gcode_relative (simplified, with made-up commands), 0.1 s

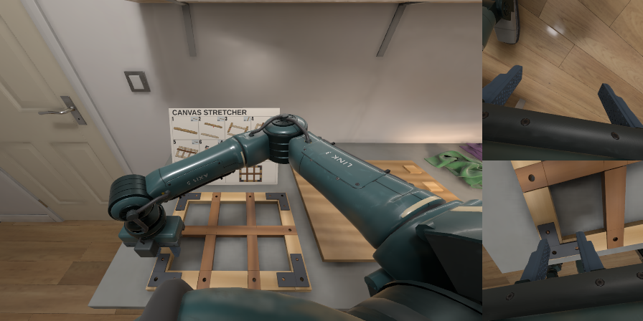R 342 82 907, 0 0 -100, -34 -94 0, 39. L 21 369 402, 1 -1 -100, -1 100 -1, 110. Base. Head -20 39. Camera 110 -29 1343, 73 -27 -63, -34 -94 0

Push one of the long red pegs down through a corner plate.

T1 G91 G1 X-0.1 Y-23.1 Z2.8
